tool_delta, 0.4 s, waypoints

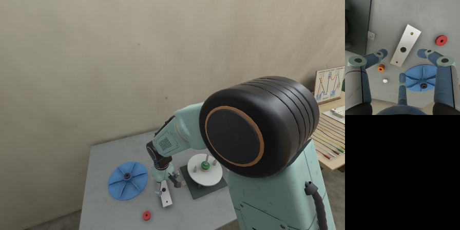R -42 627 305, 0 100 1, -97 1 -23, 74, tips 0 -45 146, 39 23 146, -39 23 146. Base. Camera 721, 0 61 79, 100 0 0

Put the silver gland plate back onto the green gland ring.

R502512541499500491501t500499500i500500500m500500500
